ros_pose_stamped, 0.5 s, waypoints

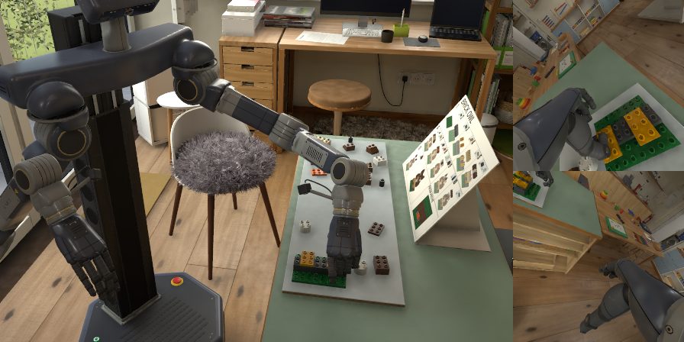R 334 -329 895, 0 0 -100, 100 1 0, 96, tips 15 -12 123, 21 106 124, 4 106 125, -13 107 122, -28 104 102. L 653 84 802, -1 0 -100, -50 87 0, 33, tips 16 -14 109, 16 -80 110, 6 -44 74, -10 -41 65, -22 -40 58. Base. Camera 1083 -692 1601, -56 65 -51, 76 65 0
right_pose: {position: {x: 0.3344, y: -0.3292, z: 0.8948}, orientation: {x: -0.704, y: -0.710, z: 0.001, w: 0.000}}
right_gripper: {position: 0.0960}
right_thumb: {thumb_x: 0.0150, thumb_y: -0.0120, thumb_z: 0.1231}
right_index: {index_x: 0.0211, index_y: 0.1056, index_z: 0.1242}
right_middle: {middle_x: 0.0040, middle_y: 0.1063, middle_z: 0.1253}
right_ring: {ring_x: -0.0125, ring_y: 0.1067, ring_z: 0.1216}
right_little: {little_x: -0.0281, little_y: 0.1044, little_z: 0.1022}
left_pose: {position: {x: 0.6534, y: 0.0837, z: 0.8017}, orientation: {x: 0.259, y: -0.966, z: -0.001, w: 0.003}}
left_gripper: {position: 0.0329}
left_thumb: {thumb_x: 0.0157, thumb_y: -0.0138, thumb_z: 0.1086}
left_index: {index_x: 0.0157, index_y: -0.0797, index_z: 0.1097}
left_middle: {middle_x: 0.0063, middle_y: -0.0437, middle_z: 0.0736}
left_ring: {ring_x: -0.0103, ring_y: -0.0411, ring_z: 0.0646}
left_little: {little_x: -0.0219, little_y: -0.0397, little_z: 0.0583}
base: {forward: 0.0000, left: 0.0000, turn_left: 0.000}

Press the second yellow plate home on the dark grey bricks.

right_pose: {position: {x: 0.3343, y: -0.3295, z: 0.8946}, orientation: {x: -0.704, y: -0.710, z: 0.001, w: 0.000}}
left_pose: {position: {x: 0.6526, y: 0.0846, z: 0.7827}, orientation: {x: 0.259, y: -0.966, z: -0.002, w: 0.003}}
left_gripper: {position: 0.0337}
left_thumb: {thumb_x: 0.0151, thumb_y: -0.0133, thumb_z: 0.1094}
left_index: {index_x: 0.0161, index_y: -0.0792, index_z: 0.1093}
left_middle: {middle_x: 0.0063, middle_y: -0.0437, middle_z: 0.0744}
left_ring: {ring_x: -0.0103, ring_y: -0.0400, ring_z: 0.0659}
left_little: {little_x: -0.0213, little_y: -0.0386, little_z: 0.0600}
base: {forward: 0.0000, left: 0.0001, turn_left: 0.000}
